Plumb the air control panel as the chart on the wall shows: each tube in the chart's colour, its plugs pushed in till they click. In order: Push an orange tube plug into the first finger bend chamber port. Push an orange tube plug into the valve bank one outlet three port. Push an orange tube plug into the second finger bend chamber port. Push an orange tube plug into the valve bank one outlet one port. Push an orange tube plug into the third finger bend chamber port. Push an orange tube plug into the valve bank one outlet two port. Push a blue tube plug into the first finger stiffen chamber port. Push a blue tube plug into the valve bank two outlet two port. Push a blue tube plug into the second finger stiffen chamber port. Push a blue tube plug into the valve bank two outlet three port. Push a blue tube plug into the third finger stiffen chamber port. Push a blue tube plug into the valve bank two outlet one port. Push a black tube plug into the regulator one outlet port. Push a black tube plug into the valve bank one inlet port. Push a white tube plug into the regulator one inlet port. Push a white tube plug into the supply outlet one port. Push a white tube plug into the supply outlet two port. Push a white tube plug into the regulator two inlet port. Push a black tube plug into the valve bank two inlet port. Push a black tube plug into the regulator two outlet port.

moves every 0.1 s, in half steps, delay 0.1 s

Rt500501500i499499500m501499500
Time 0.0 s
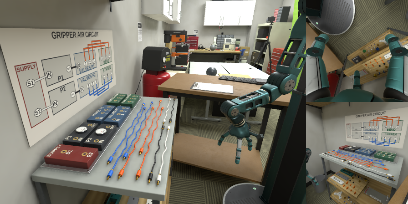C521 R602635441500600500403500478148t500416653i573542653m427542653e643550450

Rt500505500i493496501m507496501
Rt500524506i478487506m522487506
Rt500533507i478487505m522487505
Rt500533505i478487503m522487503
Rt500537498i478487500m522487500
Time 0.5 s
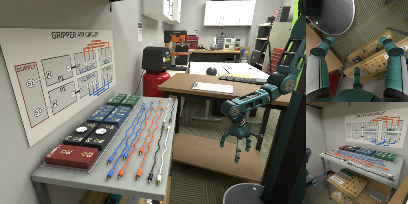C521 R602635441500600500403500478111t500437658i556532657m444532657e643550450

Rt500539491i478487498m522487498
Rt500539485i478487496m522487496
Rt500535479i481489495m519489495
Rt500531475
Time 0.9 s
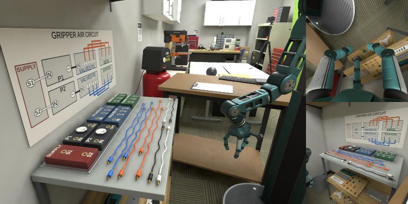C521 R602635441500600500403500477030t500491648i526515655m474515655e643550450

Rt500525477
Rt500519480
Rt500515483
Rt500508484
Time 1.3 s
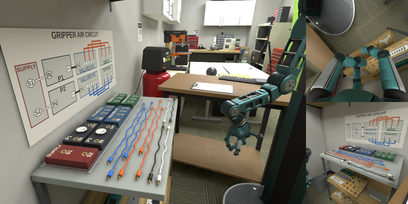C521 R602635441500600500403500477026t500524620i518510652m482510652e643550450

R490494500499496504500
R476484500499488512500
R463474504503474517500t500500495
R458468507507462517500
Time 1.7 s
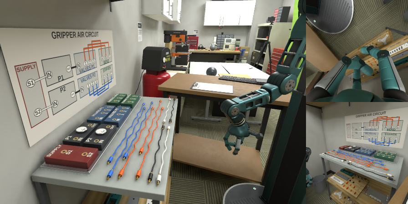C521 R598633441495600500404495472030t500529607i518510652m482510652e645551450

R454462510510454517500
R455458512512450514500
R456454513512448511500
R458448512512448511500t500500501
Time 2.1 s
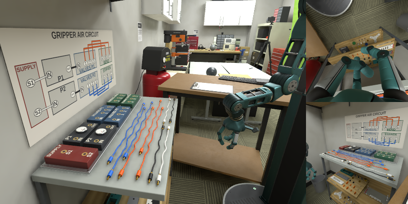C521 R590626443484599503418488445030t500529603i518510652m482510652e646551450

R459440510513450509500
R460434509515450506500t500500501
R459426506518450505500t500500502
R461420504519450504500
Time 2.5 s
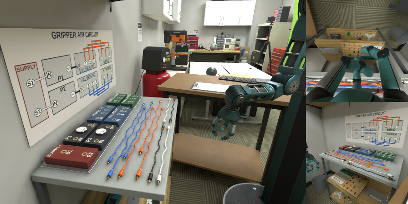C521 R580611445477597505448492415030t500529604i518510652m482510652e646551449

R463414504522450500500t500500502
R463408501521452498500
R462404498521452498500
R463402496524452497500
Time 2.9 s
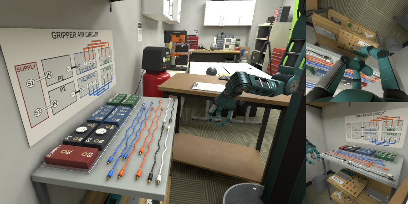C521 R572592446474596510482505402030t500529606i518510652m482510652e643550447

R466406496521454498500
R470418498519460497500
R475434497516468499500
R481452499513476499500
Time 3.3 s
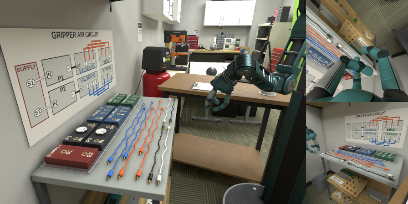C521 R565575446472595515510518402030t500529606i518510652m482510652e639549444

R490472500509486501500
R497490500504494501500
hold
hold
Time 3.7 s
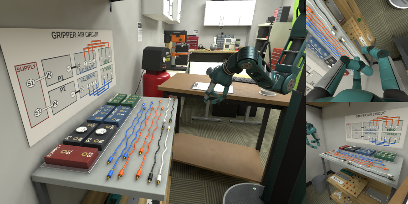C521 R563568446470594518522525406030t500529606i518510652m482510652e637548443

hold
B502500497
B508500489
B517500477
R494502501 B526499465
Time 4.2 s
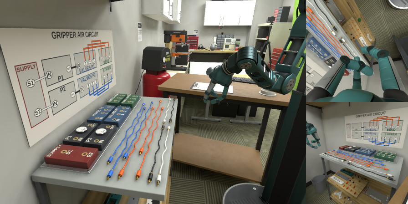C521 R562568447470594518521525405030t500529607i518510652m482510652e636548443

B534499454
B541498445
B546497437
R498500503 B551497430
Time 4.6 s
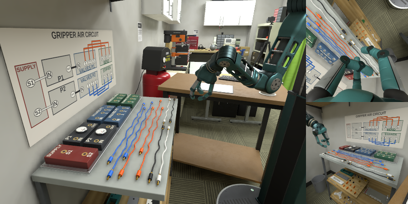C521 R545569462474594522506525403030t500529606i518510652m482510652e616548449

B556496426
B559496422
R498502503 B560496420
B560495420
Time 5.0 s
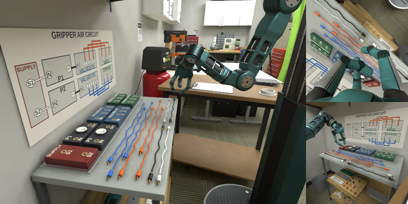C521 R526568490479594528485525404030t500529607i518510652m482510652e591548462

B559495420
B557496425
B553496431
B548497435
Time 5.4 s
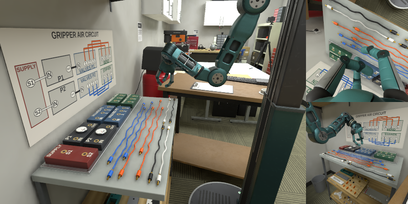C521 R514569518485594531466525409030t500529606i518510652m482510652e575548475

B543497443
B536498453
R502498497 B529498463
B521499474
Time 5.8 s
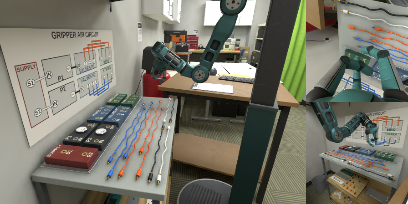C521 R508569546492594533449525417030t500529606i518510652m482510652e559548493

B512499485
R502498494
hold
hold
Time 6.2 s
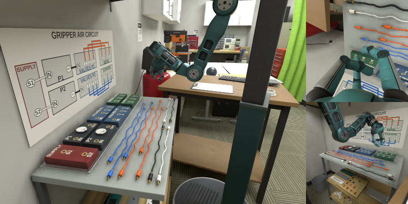C521 R506569552493594533446525419030t500529607i518510652m482510652e556548496

R502498501
hold
hold
hold
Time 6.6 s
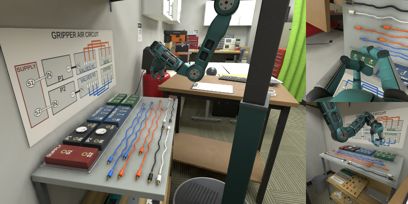C521 R507569552493594534446525419030t500529606i518510652m482510652e557548496

hold
hold
R501502498 B500500500
R500512500e500512500
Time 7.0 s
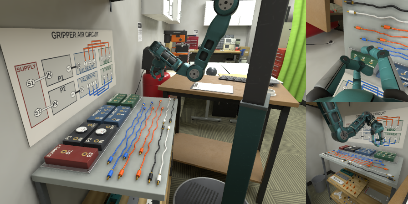C521 R507568552493594534446525419030t500529607i518510652m482510652e557548496

R499528502e500528500
R499544502e500540500
R500552500e504544498
R501552498e504544498
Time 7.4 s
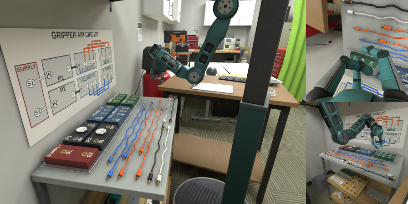C521 R507576552493594534446525420030t500529606i518510652m482510652e557555496

R500544500e501542498
R500538500e499542502
R500542500e500544500
R500544500e500544500
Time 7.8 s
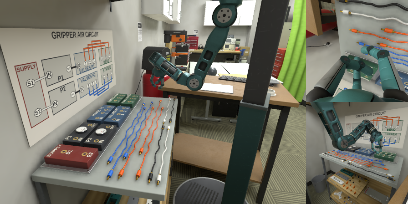C521 R507585552493594534446525419030t500529607i518510652m482510652e557564496

R500542500e500542500
R500534500e497540500
R500520500e493532503
hold
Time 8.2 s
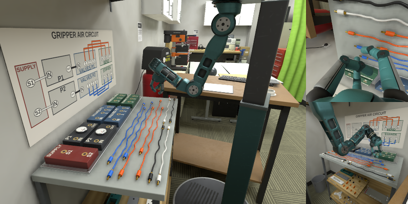C521 R507593552493594534446525419030t500529606i518510652m482510652e557573496

hold
hold
hold
hold
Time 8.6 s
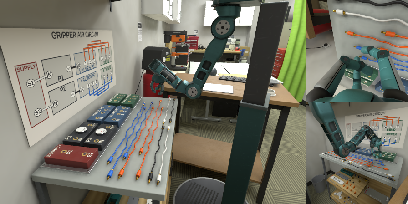C521 R507593552493594534446525419030t500529606i518510652m482510652e557573496

R500504503505494493500
R500506507509490487500
R501508513517482480500
R501510516521478473500
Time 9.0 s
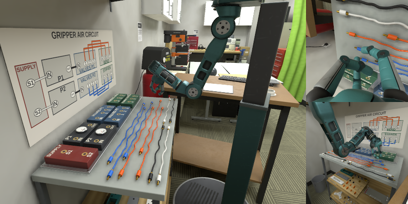C521 R507594553497593538452532418030t500529607i518510652m482510652e557573495

R503514517523476470500
R502516518523476470500
R502522518521478473500
R503530517518482478500
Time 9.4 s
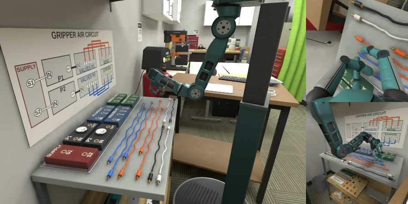C521 R508597557508585553476553419030t500529606i518510652m482510652e559574493

R505534513511488488500
R505532511
R504520505
hold
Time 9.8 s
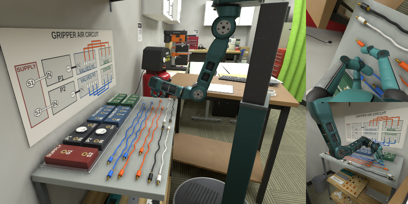C521 R509603560511580559486560421030t500529607i518510652m482510652e563575492

hold
hold
R507512505500498507500
R514524508499498516500
R520530509496498519500
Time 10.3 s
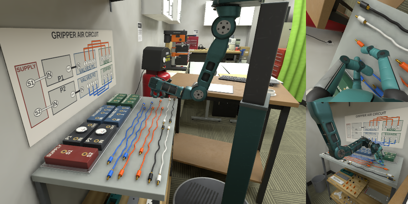C521 R510605561507581559484559421030t500529606i518510652m482510652e566576491

R519528508497496518500
R511528508499498512500
R503528507
R497526505
